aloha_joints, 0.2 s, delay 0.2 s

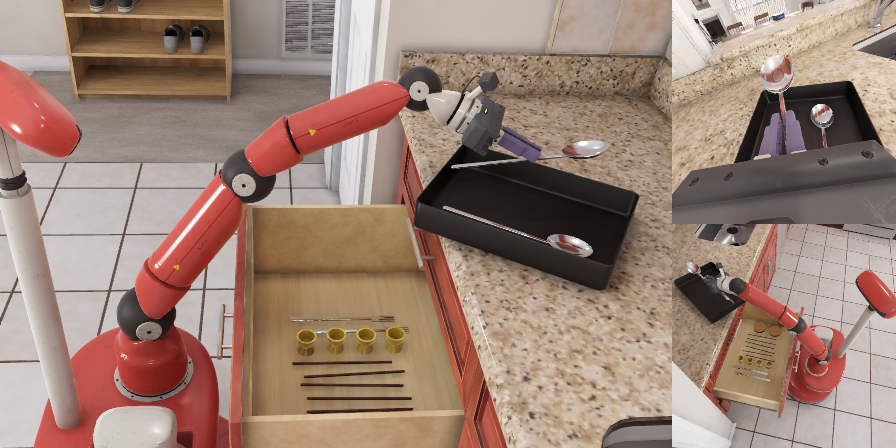R joints 78 29 -24 37 -9 50 -159, 1 -700 1049, -34 -87 -36, -93 37 -1, 7. Torso joints 194. Camera -1054 -239 1666, 80 -10 -59, -8 -100 5
[1.361, 0.504, -0.425, 0.640, -0.149, 0.871, -2.777, 0.06, 0.194]

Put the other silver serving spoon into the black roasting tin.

[1.367, 0.504, -0.410, 0.669, -0.138, 0.880, -2.792, 0.01, 0.194]
